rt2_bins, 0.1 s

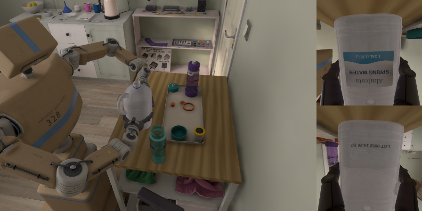R 416 145 108, -8 97 -21, -100 -7 3, 126, tips 0 -73 146, 0 72 146. L 410 217 109, 8 -97 -21, 100 9 -4, 126, tips 0 73 147, 0 -73 146. Base. Camera 658 -609 847, -13 74 -66, 99 15 -3

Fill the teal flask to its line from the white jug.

0 125 126 138 128 142 126 24 128 128 128 128 128 128 125 126 138 127 142 128 23 128 128 128 128 128 128 128 128 128
